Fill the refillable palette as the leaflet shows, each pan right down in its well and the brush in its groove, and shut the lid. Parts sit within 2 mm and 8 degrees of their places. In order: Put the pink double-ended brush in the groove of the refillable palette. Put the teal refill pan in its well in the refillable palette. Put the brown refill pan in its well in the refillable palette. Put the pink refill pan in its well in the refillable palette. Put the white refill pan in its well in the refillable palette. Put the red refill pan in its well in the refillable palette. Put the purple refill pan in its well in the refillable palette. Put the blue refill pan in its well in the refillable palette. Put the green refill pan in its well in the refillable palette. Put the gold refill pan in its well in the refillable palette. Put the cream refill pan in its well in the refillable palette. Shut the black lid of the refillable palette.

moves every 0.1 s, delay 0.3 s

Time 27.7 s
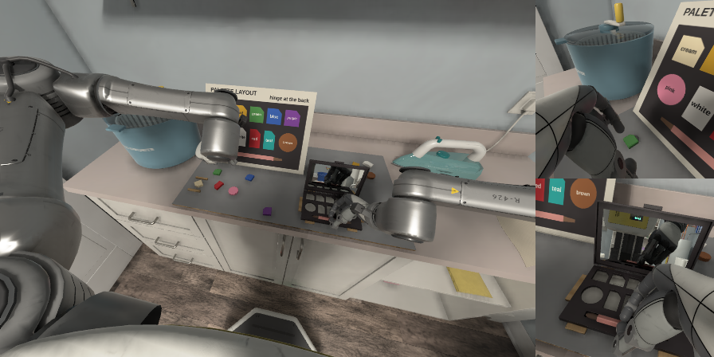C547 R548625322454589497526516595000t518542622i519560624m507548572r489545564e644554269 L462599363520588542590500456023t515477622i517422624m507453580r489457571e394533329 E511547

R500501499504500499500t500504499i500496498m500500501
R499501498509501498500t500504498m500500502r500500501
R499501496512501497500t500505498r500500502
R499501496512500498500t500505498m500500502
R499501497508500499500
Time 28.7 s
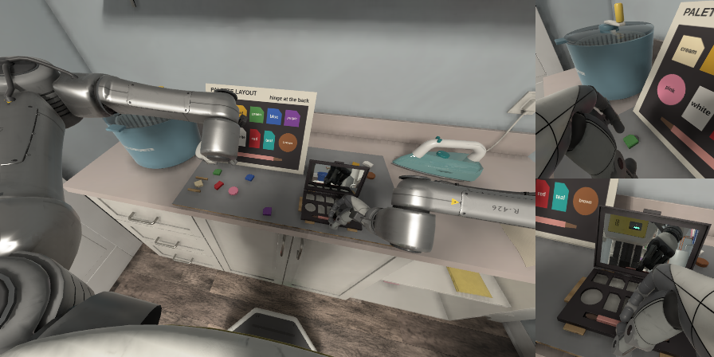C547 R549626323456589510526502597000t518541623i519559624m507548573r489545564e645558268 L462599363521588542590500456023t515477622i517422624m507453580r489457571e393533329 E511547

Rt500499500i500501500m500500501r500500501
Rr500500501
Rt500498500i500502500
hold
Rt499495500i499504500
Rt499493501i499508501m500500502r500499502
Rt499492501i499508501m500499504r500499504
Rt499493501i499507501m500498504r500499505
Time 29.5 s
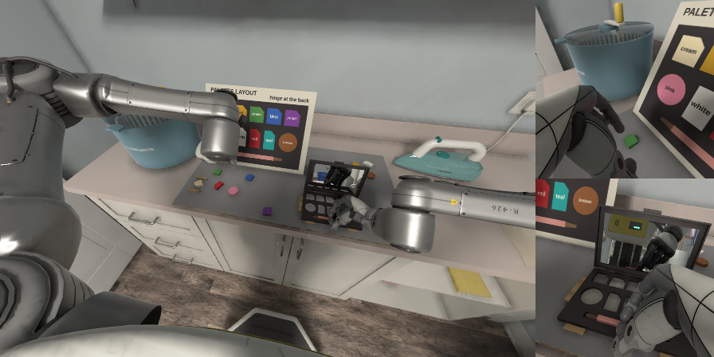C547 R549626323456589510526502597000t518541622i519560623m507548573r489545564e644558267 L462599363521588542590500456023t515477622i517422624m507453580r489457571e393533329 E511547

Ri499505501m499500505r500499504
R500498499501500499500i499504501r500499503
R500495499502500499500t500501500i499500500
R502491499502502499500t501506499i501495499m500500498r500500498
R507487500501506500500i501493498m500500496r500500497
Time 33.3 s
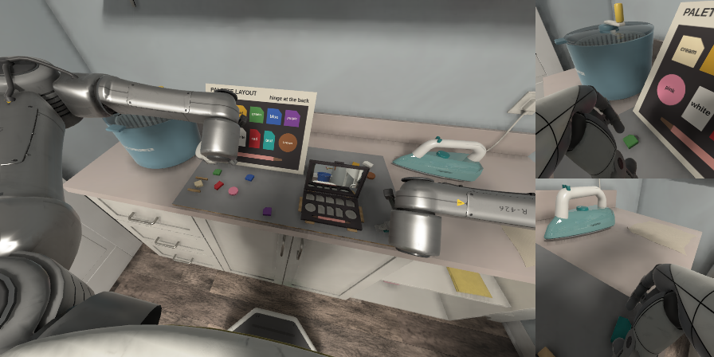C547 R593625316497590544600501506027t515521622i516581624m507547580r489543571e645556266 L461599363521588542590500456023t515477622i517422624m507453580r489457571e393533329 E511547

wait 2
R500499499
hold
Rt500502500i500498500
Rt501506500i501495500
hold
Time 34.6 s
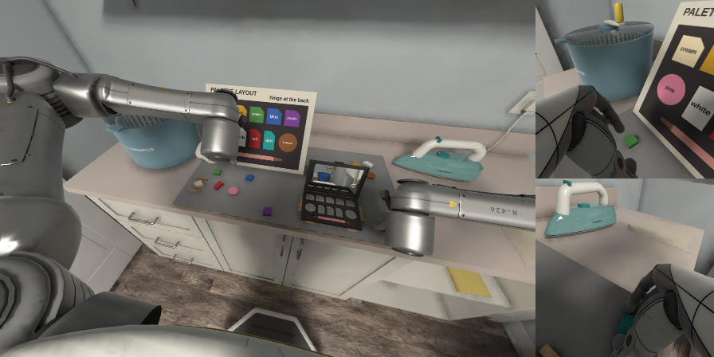C547 R593627317497590544600501506019t516526622i518575624m507547580r489543571e645557267 L461599363521588542590500456023t515477622i517422624m507453580r489457571e393533329 E511547

Rt500504499
Rt500505499i500496499m500500496r500500497
R500497499t500504499m500500497r500500497
R499495499501499500500i500497500m500500497r500500497
R497491500501496500500m500500497r500501497
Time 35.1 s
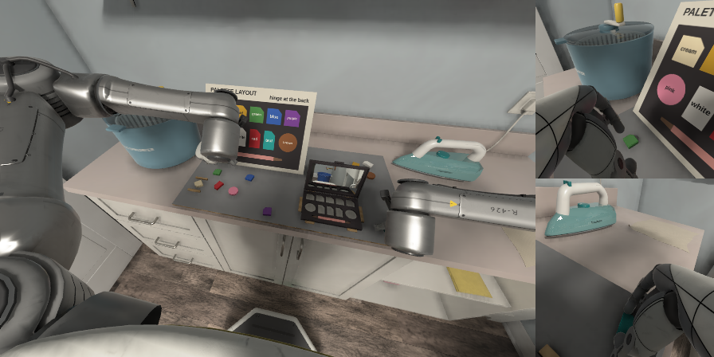C547 R593627317497590544600501506016t516528622i518573623m507547578r489543569e645557267 L461599363521588542590500456023t515477622i517422624m507453580r489457571e393533329 E511547

R495487501500492500500t500503500
R490485503500485500500t500503500
R484486505500478500500
R476489509500471500500
R470492511500466500500
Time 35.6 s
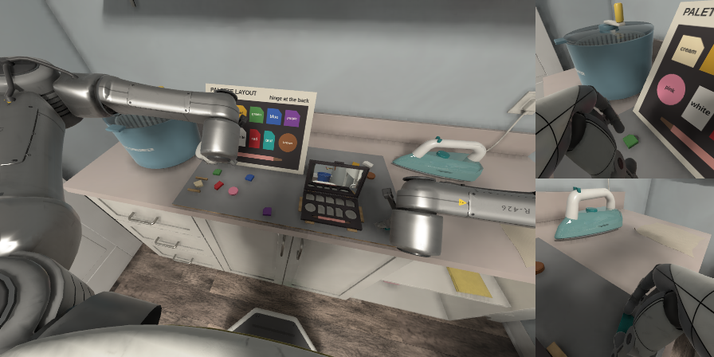C547 R591623317493590544599501514016t516528622i517573624m507547573r489544565e645555266 L461599363521588542590500456023t515477622i517422624m507453580r489457571e393533329 E511547

R466495513501463500500t500504499i501496498
R464498514501462501500t500505499i501495498
R463499514500461501500t500505499m500501499r500501499
R463499514500462501500t500506498i501494498m500501498r500501498e500489499
R467501513501466501500t500506498m500501498e497491505
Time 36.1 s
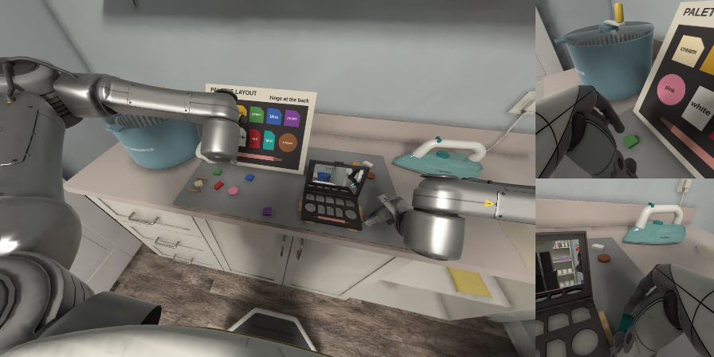C547 R575619323470590532573500569016t516528622i518573624m507547573r489544565e648546261 L462599363521588542590500456023t515477622i517422624m507453580r489457571e393533329 E511547

R473503511501471502500t500506498m500500498r500501498
R481504507500479502500t500506499
R488504504500486501500
R494502502501493501500
R498500500501497501500t500505499i501495499
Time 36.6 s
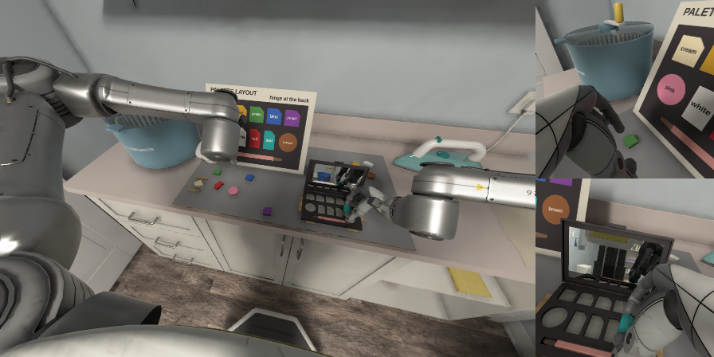C547 R559621329458590511526501596016t516528622i518573624m507548570r489546562e647542263 L462599363520588542590500456023t515477622i517422624m507453580r489457571e393533329 E511547

Rt500504499i500496499m500500501r500499501
Rt500504499m500500502r500499502
R499500500501501501500t500504499
R497503501506503506500t500504499m500500502r500499502
R496506501511504510500
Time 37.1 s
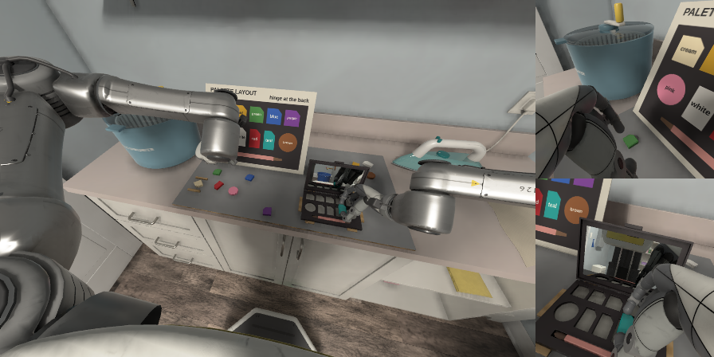C547 R558621329456590509520500598016t516528623i518573624m507548571r489545563e646542263 L461599363521588542590500456023t515477622i517422624m507453580r489457571e393533329 E511547

R497507500510503508500
R499506498505502504500
R501504497
R502502496e502506494
R501501496498500499500e502502498
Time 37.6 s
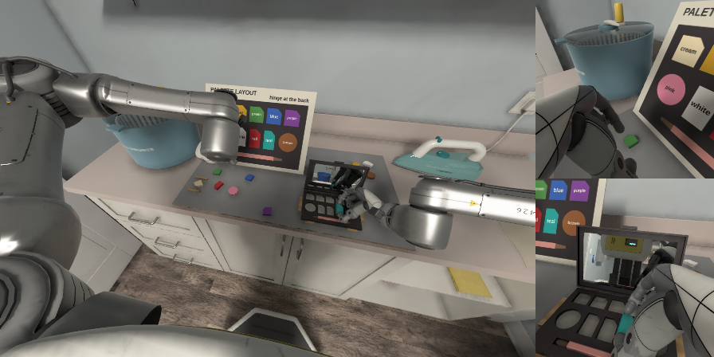C547 R556624330448583520524492597016t516528623i517573624m507548573r489544565e648550260 L461599363521588542590500456023t515477622i517422624m507453580r489457571e393533329 E511547

R500502498495500498500t500504499e499501504
R499502501493500497500t500504499
R499502502492500497500t499503499
Rt499503499
R499500500498500499500t499504499
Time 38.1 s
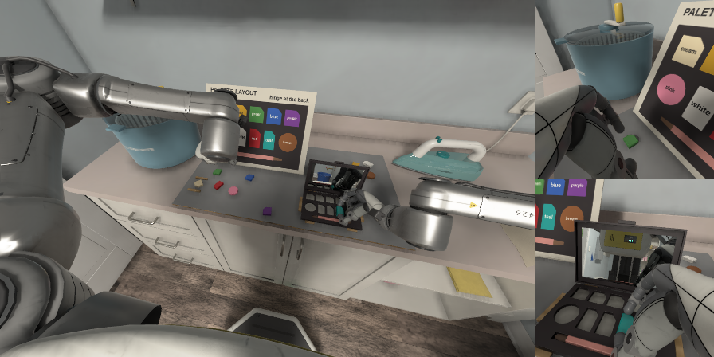C547 R557625329449584517525495597016t516528623i517573624m507548573r489544565e648552259 L461599363520588542590500456023t515477622i517422624m507453580r489457571e393533329 E511547

Rt500504499
Rt500504499
Rt500504499i501497499
Rt500501500i500499500
Rt500499500i500501500
hold
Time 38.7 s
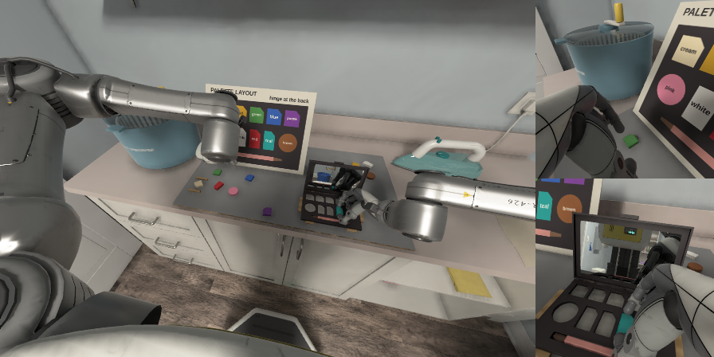C547 R557626330451587512525500597016t516528622i518572624m507548573r489544565e647550262 L462599363521588542590500456023t515477622i517422624m507453580r489457571e393533330 E511547

Rt500498500i500502500
hold
Rt499496500i499504500
Rt499494500i499505500m500500502r500500502
Rt499494500m500499504r500499504
Rt499495500m500499505r500499505
R500499499500499499500m500500505
R499497498499497496500m500500503r500500503
R499494498499496493500m500500502
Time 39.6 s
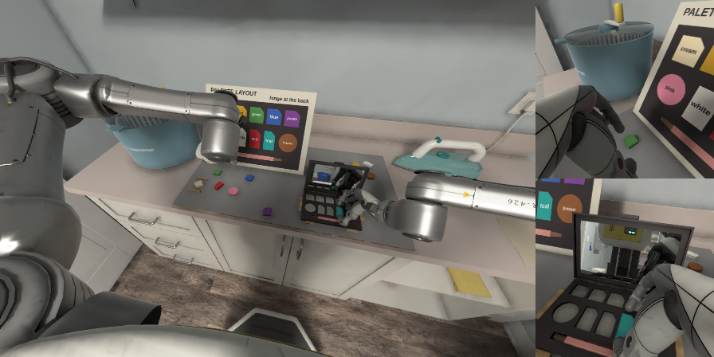C547 R557626330451587512525500597024t515523622i517579624m507547576r489544568e647551262 L461599363521588542590500456023t515477622i517422624m507453580r489457571e393533329 E511547

R502490498499497494500
R508487497
R519486493t500502500
R530488490
R542492487t500503500
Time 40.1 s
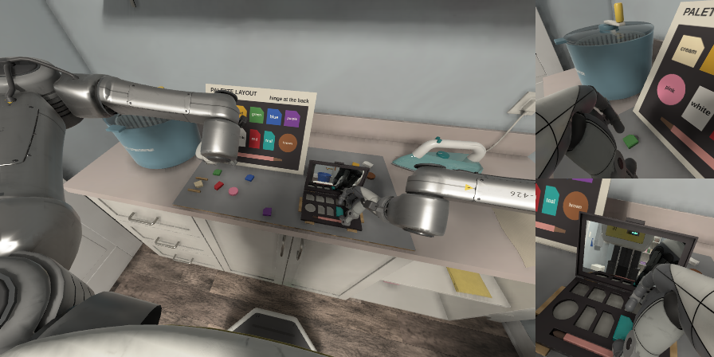C547 R558623329457590509521500598027t515520622i517579624m507547580r489543571e647547263 L462599363521588542590500456023t515477622i517422624m507453580r489457571e394533329 E511547

R549496487500501501500
R549498494500505501500
R544499505500511501500
R535500521500519500500
R527501534500525500500e498508519
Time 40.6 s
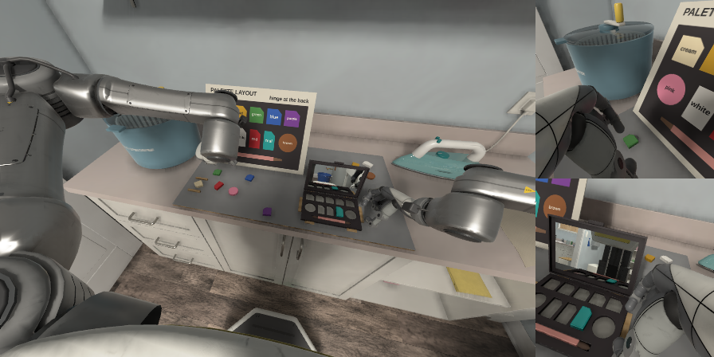C547 R577619325457590509522500598024t515522622i517579624m507547580r489543571e651537246 L461599363521588542590500456023t515477622i517422624m507453580r489457571e393533330 E511547

R520500546501530500500
R517499553501533500500
R515498555501535500500
R514499553501535500500
R512500547502531499500
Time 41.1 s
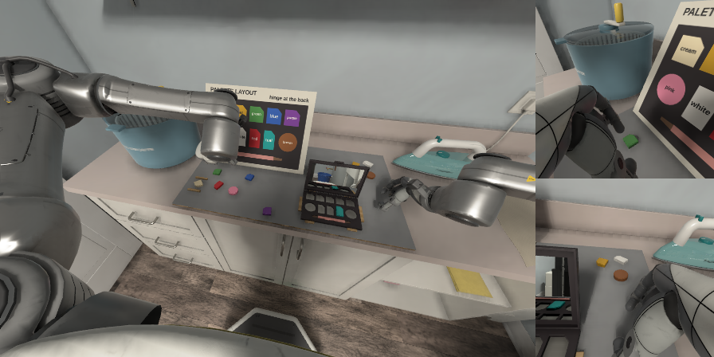C547 R594619343464589527562501578024t515522622i517579624m507547580r489543571e650539250 L461599363520588542590500456023t515477622i517422624m507453580r489457571e393533329 E511547

R510501540502526499500e479515547
R506500528501519499500
R503500517501512499500
R501500508501506499500
hold
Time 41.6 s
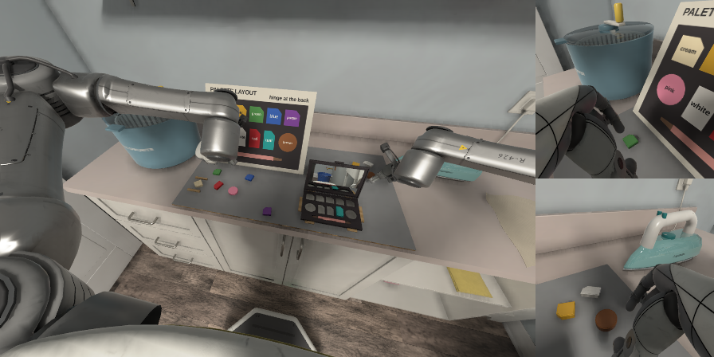C547 R602620366480589542592501540024t515522622i517579624m507547580r489543571e642548272 L461599363520588542590500456023t515477622i517422624m507453580r489457571e393533329 E511547

hold
hold
R498502502t500497500i500502500
R497505504
R496508507i500502500
R496509508500501500500
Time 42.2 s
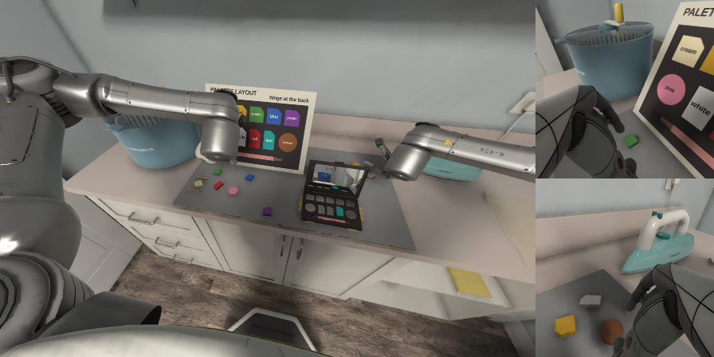C547 R602620368483588544594500535024t515522622i517579624m507547580r489543571e641549275 L461599363521588542590500456023t515477622i517422624m507453580r489457571e393533329 E511547

R497509506
R497508503
R499505502
R499503501
hold
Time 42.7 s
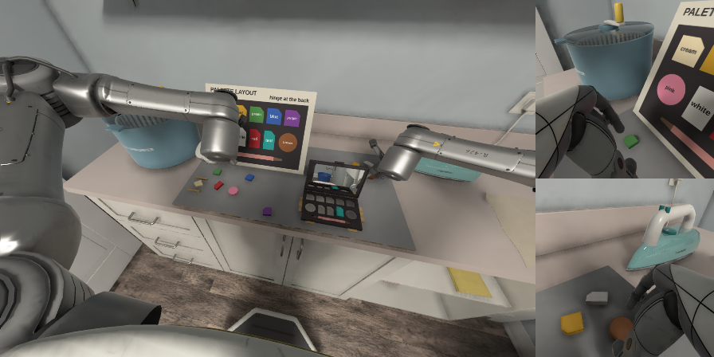C547 R601625372484589544594500535028t515520622i517581624m507547580r489543571e638552279 L461599363520588542590500456023t515477622i517422624m507453580r489457571e393533329 E511547

hold
hold
Rt500504500i500496500
Rt501505500i501495500
Rt501505500i501495500
Rt501504500i501495500
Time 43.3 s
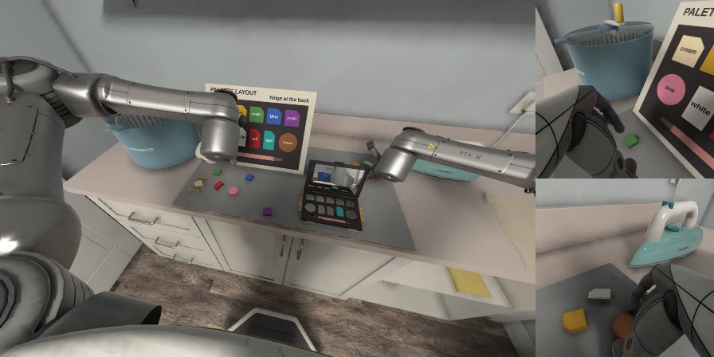C547 R600627373484588544594500535028t515520622i517581624m507547580r489543571e638553280 L461599363521588542590500456023t515477622i517422624m507453580r489457571e393533329 E511547

Rt500504500i500495500
Rt501504500i500495500
Rt501504500i501495500
Rt500499500i500499500
Rt500503499i500497498m500500499r500500499
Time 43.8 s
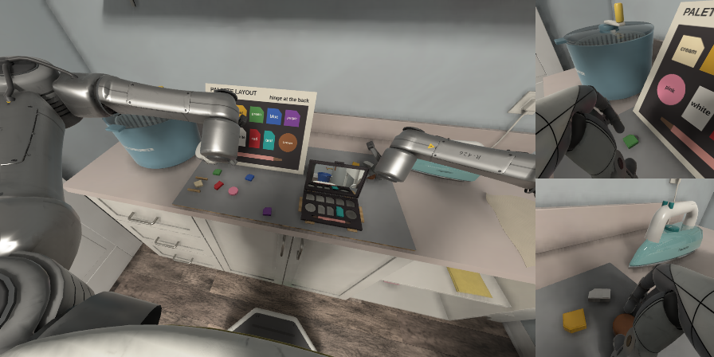C547 R600627373484588544594500535018t516526622i518574624m507547580r489543571e638553280 L461599363521588542590500456023t515477622i517422624m507453580r489457571e393533329 E511547

Rt500504499i500496498m500500496r500500497
R500498498t500505499
R499495497501499500500t500504499m500500496r500500497
R498492494501498500500i500497499m500500497r500500497
R498489491500496500500
R497487486500493500500r500501498
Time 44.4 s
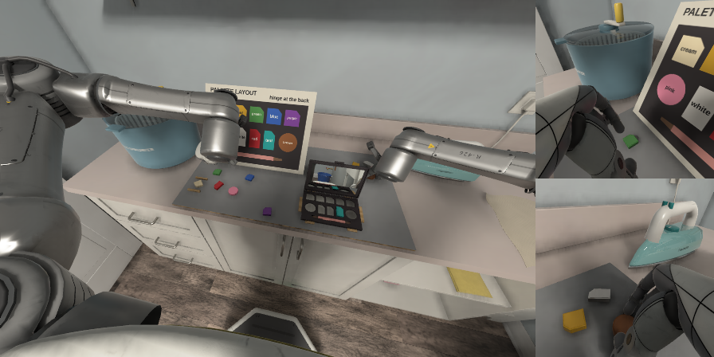C547 R600626372484588544594500535015t516528622i518571623m507547577r489543569e638553279 L461599363521588542590500456023t515477622i517422624m507453580r489457571e393533329 E511547

R495486481500489500500
R495488480500488500500
R496491483500490500500
R497495488500494500500
R498497494500497500500
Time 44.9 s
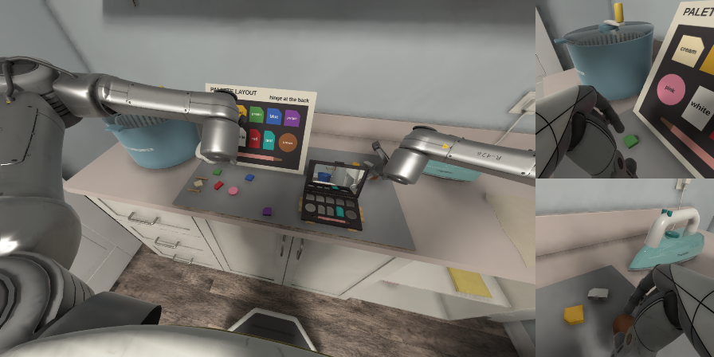C547 R599622367480588542590500544015t516528622i518572623m507547574r489544566e641549274 L461599363521588542590500456023t515477622i517422624m507453580r489457571e393533329 E511547

hold
hold
hold
R498499493500498500500
R496499484500496500500
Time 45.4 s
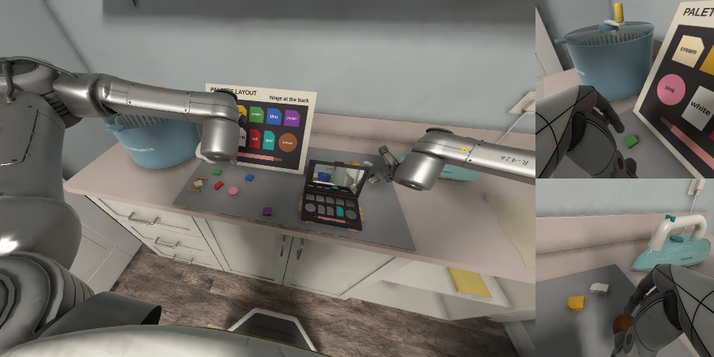C547 R598619362476588540585500553015t516528622i518572623m507547574r489544565e644546269 L461599363521588542590500456023t515477622i517422624m507453580r489457571e393533329 E511547

R493498471500493500500
R491498460500489500500
R487499449500486500500
R485499442500483500500
R481499443500481501500t500504499
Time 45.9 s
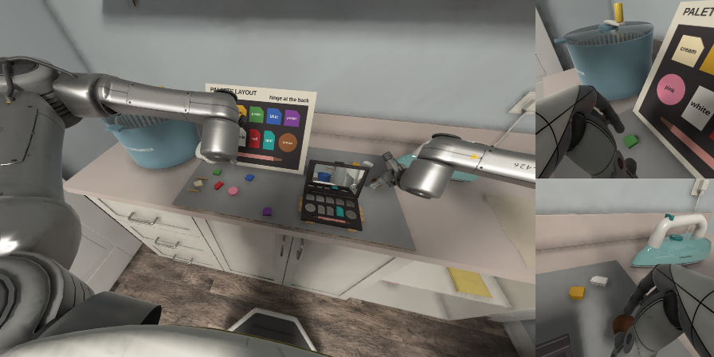C547 R596619354473588538581499559015t516528622i518572623m507547574r489544565e646545264 L461599363521588542590500456023t515477622i517422624m507453580r489457571e393533329 E511547

R477499450499479501500t500504499i501496499m500501499r500500499e506484468
R469500465499476501500t500505499i501495499m500501498r500501498
R463501481500473500500t500505499m500501497
R460503496500473500500t500505499r500501498
R463504506499476501500t500505499m500500498
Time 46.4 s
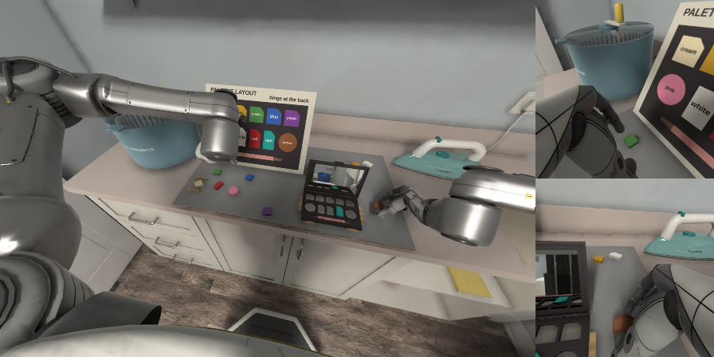C547 R586619328462588528559499581016t516528622i518572624m507547573r489544565e651539246 L461599363521588542590500456023t515477622i517422624m507453580r489457571e393533330 E511547

R472504508499482501500t500505499
R482503506500489501500
R491502502501494500500
Rt500503499i500496498
Ri500497499m500500501r500500501
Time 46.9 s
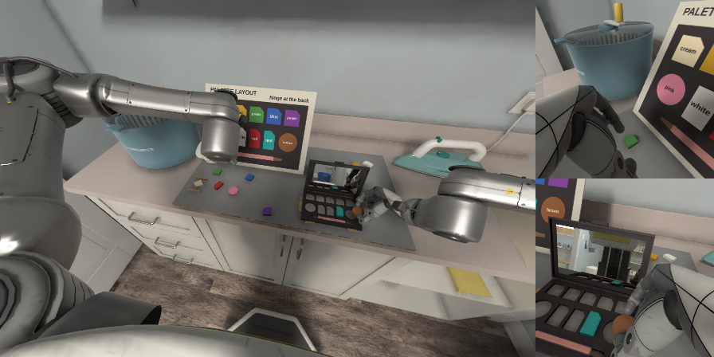C547 R568621327454588510522500597016t516528622i518571624m507548570r489546563e650540251 L462599363520588542590500456023t515477622i517422624m507453580r489457571e393533329 E511547

Rm500500502r500499502
R499500500501500501500t500503499m500499503
R497502500505500506500t500503500
R495505501509500510500
R497507500508501508500
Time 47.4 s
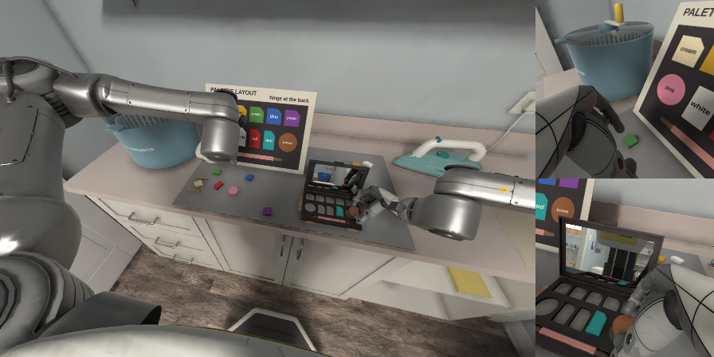C547 R568621327454588510520499598016t516528622i518571624m507548571r489545564e650540252 L461599363520588542590500456023t515477622i517422624m507453580r489457571e393533329 E511547

R499507499
R500504497t500504499i501496499
R501501496
R501500496498500499500
R500501498496500498500e499498505
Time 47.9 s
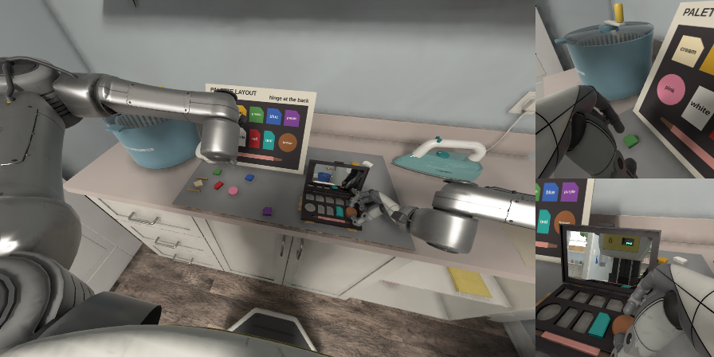C547 R566624328446582518521493597015t516528623i518571624m507547573r489545565e651546249 L461599363520588542590500456023t515477622i517422624m507453580r489457571e393533330 E511547

R499501501493500497500
R498502502492500497500
hold
R499500500498500499500
hold
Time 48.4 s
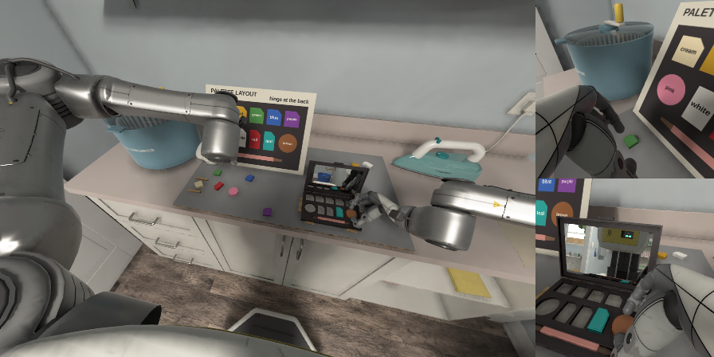C547 R567626328448585513521499598015t516528622i518571624m507547573r489545565e651547250 L461600363520588542590500456023t515477622i517422624m507453580r489457571e393533330 E511547

hold
Rt500503499i500497499 L500499499t500501500i500498500
Rt500501500i500499500 Lt499503500i499496500
Rt500499500i500501500
hold
Rt500499500i500502500
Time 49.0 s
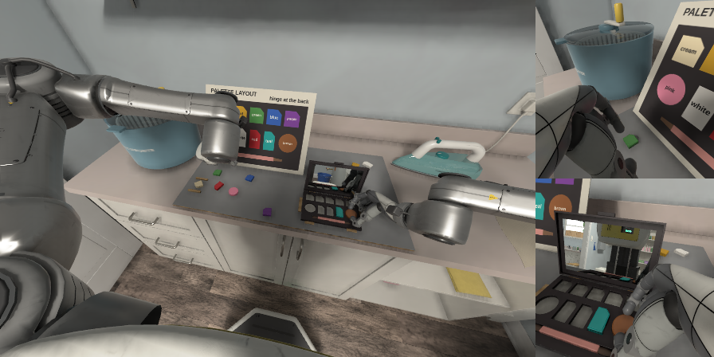C547 R567626328449585510521501598015t516528622i518571624m507547573r489545565e650545252 L462600363521588542590500456024t515477622i517421624m507453580r489457571e394533330 E511547

Rt500498500
Rt499496500i499504500
Rt499494500i499507500m500500502r500499502
Rm500500504r500499504
Rt499496500m500500505r500499505
R499499499i499503500m500500504r500500504 L499500498
R499497499500499497500t500498500m500500503r500500503 L500505495500504500500
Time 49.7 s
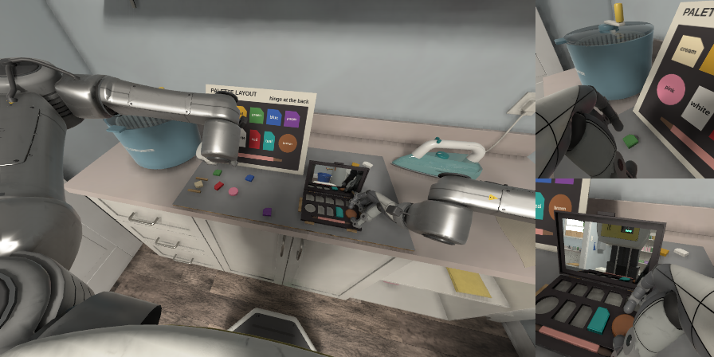C547 R567626328449585510521502598021t515524622i518576624m507547573r489544565e650545252 L462600363521588542590500456028t515480622i516418624m507453580r489457571e394533330 E511547

R500494499500499494500 L500512491500510500500
R502490499500501495500t500501500i500499500 L500523485499519500500
R507486499500503498500t500503500m500500501 L500532479499526500500
R516483497500505499500i500498500 L500536476499530501500
R526481496500507499500 L501535477499529501500
